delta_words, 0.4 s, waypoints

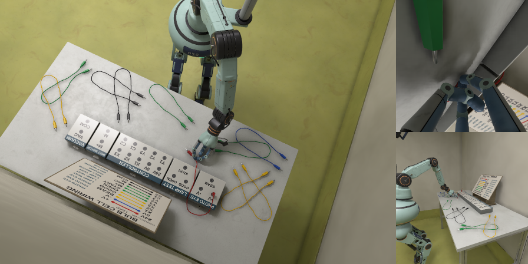R 173 1521 354, -37 67 -64, -33 -74 -58, 12, tips 0 28 101, 2 2 144, -10 6 147. Base. Camera 1531, 11 95 30, 99 -11 0

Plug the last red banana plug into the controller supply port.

R right 10 up 21 away 6 tipaway 0 close 1t500499498i505491497m505496497 B500500500
